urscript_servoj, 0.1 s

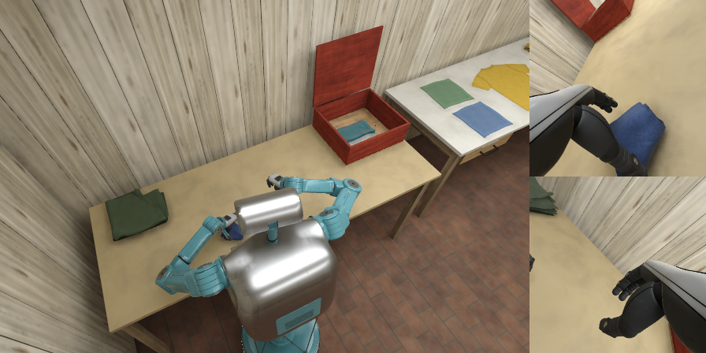R joints 54 51 -47 144 36 -95 61, 427 -180 1031, 16 3 -99, 98 13 17, 44, tips 15 17 124, 21 76 125, 4 77 125. L joints 41 35 -58 117 40 -65 13, 415 62 858, 1 -1 -100, -62 79 -2, 96, tips 15 12 123, 21 -106 124, 4 -107 125. Torso joints 320. Base. Camera -406 204 2299, 57 -23 -78, -42 -91 -4
servoj([0.9441, 0.8865, -0.8152, 2.5097, 0.6310, -1.6642, 1.0678]) # right
rq_move(138) # right
set_thumb([0.015, 0.017, 0.124]) # right
set_index([0.021, 0.076, 0.125]) # right
set_middle([0.004, 0.077, 0.125]) # right
servoj([0.7086, 0.6159, -1.0105, 2.0392, 0.6996, -1.1320, 0.2247]) # left
rq_move(0) # left
set_thumb([0.015, 0.012, 0.123]) # left
set_index([0.021, -0.106, 0.124]) # left
set_middle([0.004, -0.107, 0.125]) # left
set_torso([0.320])
set_base([0.000, 0.000, 0.0000])

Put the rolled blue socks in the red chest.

rq_move(137) # right
servoj([0.6883, 0.6122, -1.0202, 2.0175, 0.6803, -1.1030, 0.2157]) # left
set_index([0.021, -0.105, 0.124]) # left
set_middle([0.004, -0.106, 0.125]) # left
